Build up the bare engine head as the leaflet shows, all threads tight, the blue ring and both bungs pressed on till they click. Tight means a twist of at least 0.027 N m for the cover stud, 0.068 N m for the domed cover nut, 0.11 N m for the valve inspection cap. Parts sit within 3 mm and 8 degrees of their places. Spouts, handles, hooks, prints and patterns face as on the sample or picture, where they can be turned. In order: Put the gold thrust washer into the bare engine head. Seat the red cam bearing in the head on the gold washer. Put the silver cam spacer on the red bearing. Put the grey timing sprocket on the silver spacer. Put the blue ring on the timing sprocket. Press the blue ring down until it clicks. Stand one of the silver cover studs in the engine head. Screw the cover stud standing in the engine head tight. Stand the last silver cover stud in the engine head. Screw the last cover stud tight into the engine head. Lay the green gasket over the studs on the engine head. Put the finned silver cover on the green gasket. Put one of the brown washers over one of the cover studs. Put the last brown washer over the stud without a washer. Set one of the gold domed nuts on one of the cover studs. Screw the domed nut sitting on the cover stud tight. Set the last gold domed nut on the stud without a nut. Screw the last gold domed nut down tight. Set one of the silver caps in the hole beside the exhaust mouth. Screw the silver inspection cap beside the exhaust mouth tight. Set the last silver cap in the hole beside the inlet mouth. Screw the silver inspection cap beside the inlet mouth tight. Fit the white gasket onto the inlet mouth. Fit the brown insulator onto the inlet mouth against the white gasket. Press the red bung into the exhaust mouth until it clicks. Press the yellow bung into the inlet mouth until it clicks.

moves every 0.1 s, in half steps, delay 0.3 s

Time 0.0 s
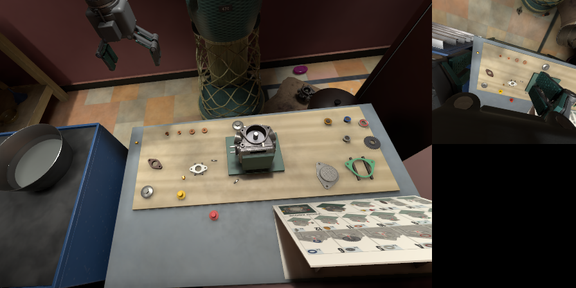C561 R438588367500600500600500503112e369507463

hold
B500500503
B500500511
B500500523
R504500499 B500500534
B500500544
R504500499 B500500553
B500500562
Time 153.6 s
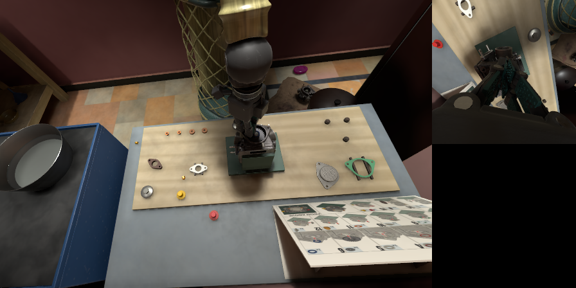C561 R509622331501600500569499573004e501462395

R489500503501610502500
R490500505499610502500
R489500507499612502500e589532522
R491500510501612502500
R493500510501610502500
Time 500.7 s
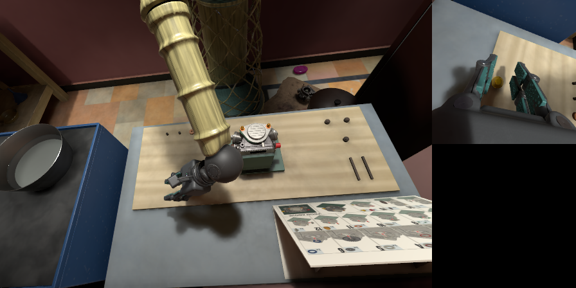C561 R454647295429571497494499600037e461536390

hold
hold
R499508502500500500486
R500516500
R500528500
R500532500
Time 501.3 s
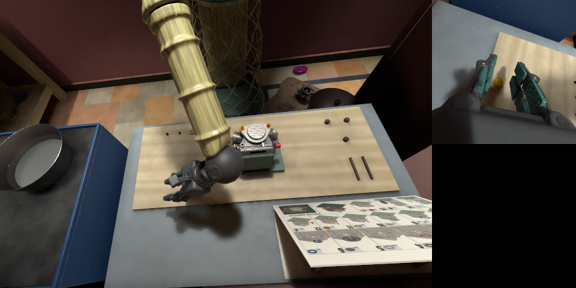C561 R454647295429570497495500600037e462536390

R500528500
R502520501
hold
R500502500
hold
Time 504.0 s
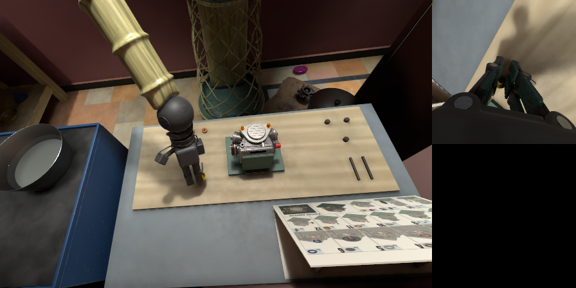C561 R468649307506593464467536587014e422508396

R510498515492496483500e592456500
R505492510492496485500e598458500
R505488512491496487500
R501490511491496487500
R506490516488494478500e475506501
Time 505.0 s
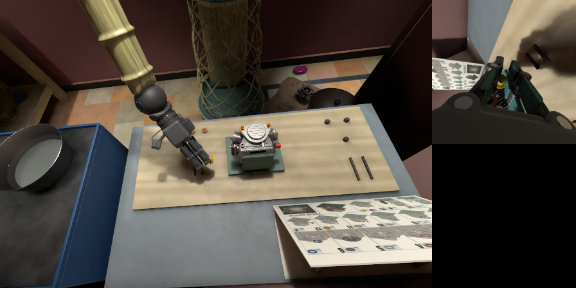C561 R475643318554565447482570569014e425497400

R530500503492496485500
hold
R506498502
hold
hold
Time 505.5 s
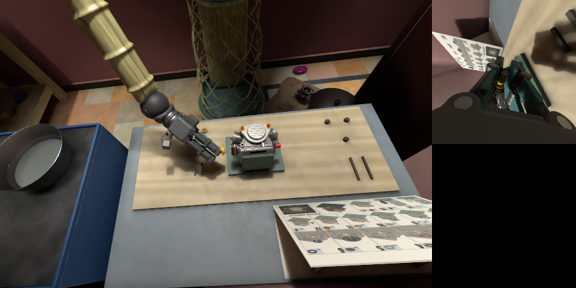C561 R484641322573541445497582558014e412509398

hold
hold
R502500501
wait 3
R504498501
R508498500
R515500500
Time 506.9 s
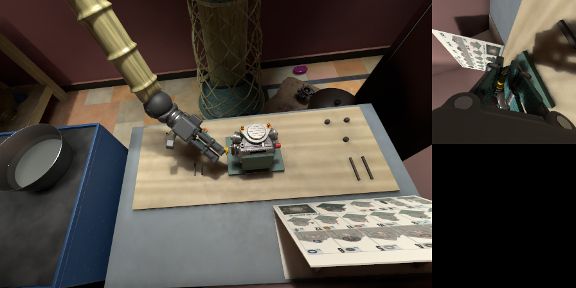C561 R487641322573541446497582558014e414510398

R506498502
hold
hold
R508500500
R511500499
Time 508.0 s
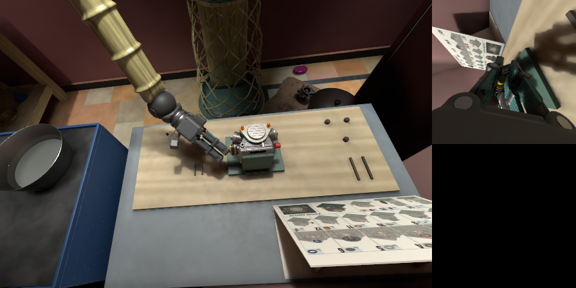C561 R490641322573541446497582558014e416510397

hold
R521502498
R518502497
R513500500
R504500499
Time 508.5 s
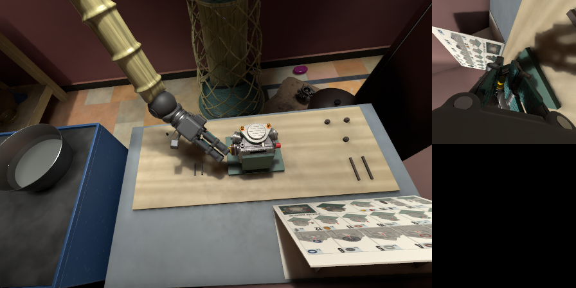C561 R490641322573541446497582558014e416510397

R502498501
R499498502
R499498502
R498498501
hold
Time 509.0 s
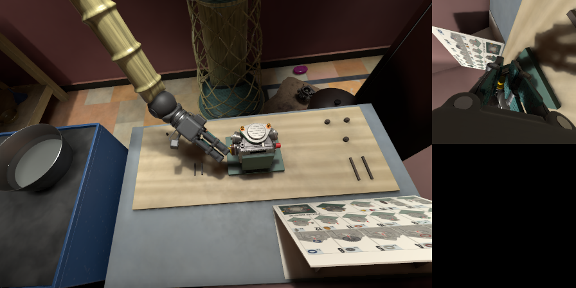C561 R490641322573541446497582558014e416510397

hold
R498498501500500500513
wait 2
R502500501
R498498501e502496501
R486496506e494490505
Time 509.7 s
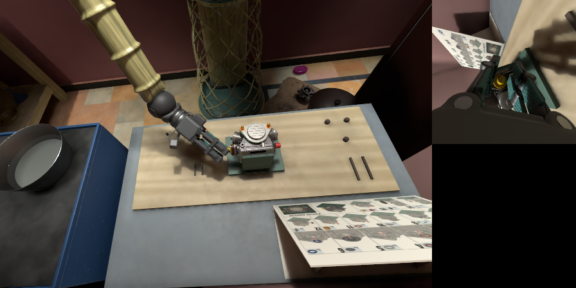C561 R489641322573541446497582558027e415510397

R474492509e483490508
R471492508e479492508
R477496506e484494506
Re493498502
hold
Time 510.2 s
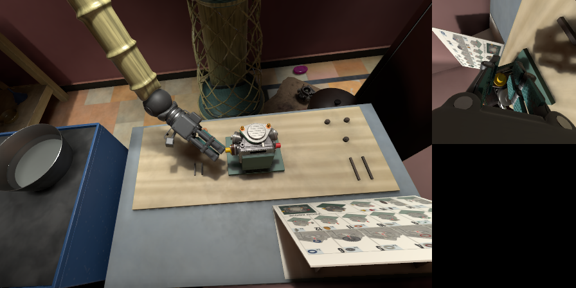C561 R486640323573541446497582558027e414508398

R502500501
hold
hold
R497490503500500500533
R492480506
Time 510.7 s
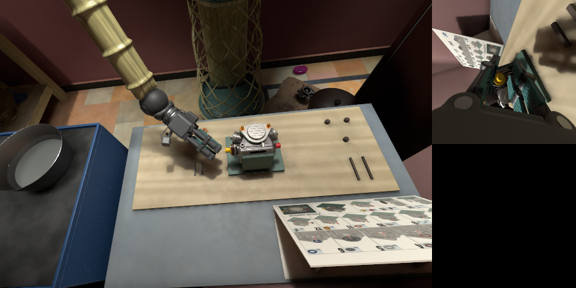C561 R484640324573541446497582558027e412508399

R484462512
R478448517e480454525
R475442520e481448528
R478446518e479452529
R486458512e481464523
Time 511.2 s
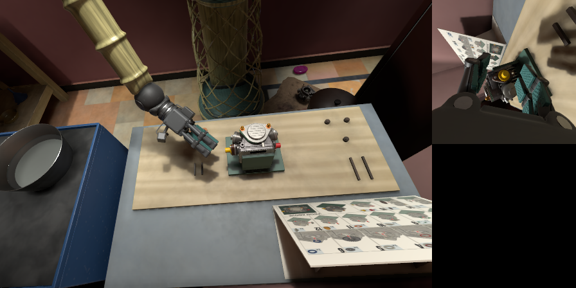C561 R481634326573541446497582558060e409504401

R489476507e490480514
R495490503
hold
hold
hold
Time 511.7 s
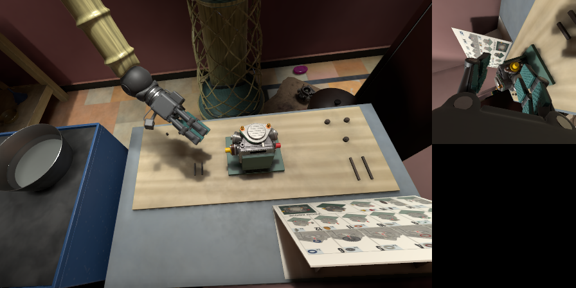C561 R476623329573541446497582558060e404493408

hold
hold
hold
hold
hold
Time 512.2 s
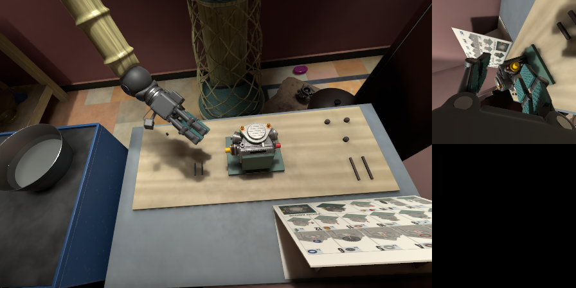C561 R476623329573541446497582558060e404492408

hold
hold
hold
hold
hold
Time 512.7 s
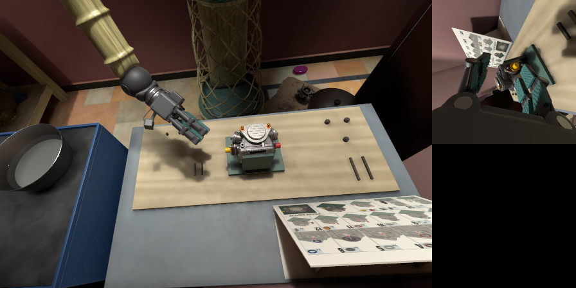C561 R476623329573541446497582558060e404492408

done
